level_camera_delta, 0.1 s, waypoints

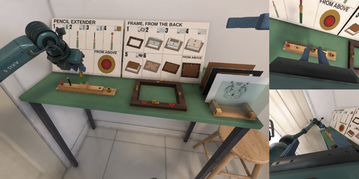R 207 46 261, -97 7 24, 25 18 95, 110. L -241 269 498, 8 81 59, 99 0 -14, 26. Base. Camera 388, 0 61 79, 100 0 0

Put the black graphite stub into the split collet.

R500500500 L470480510500500501503 B501500500
